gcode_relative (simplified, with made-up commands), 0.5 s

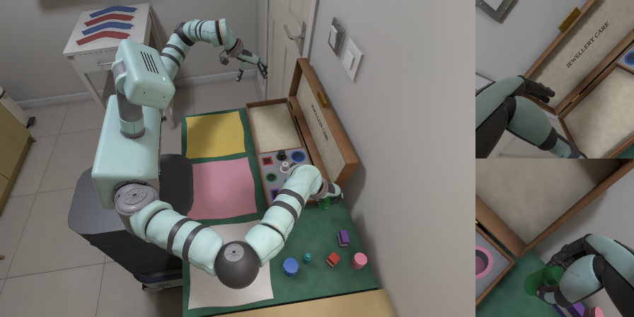R 654 -207 98, 1 0 -100, 100 0 1, 24, tips 13 20 104, 18 57 106, 3 57 105. L 494 248 263, 0 0 -100, -100 0 0, 81, tips 13 10 103, 18 -89 104, 3 -90 105. Base. Camera 374 -582 883, 3 60 -80, 99 -13 -7

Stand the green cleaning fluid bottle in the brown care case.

T1 G91 G1 X-63.0 Y50.2 Z0.6 A0.0 B0.0 C0.0 S9.5
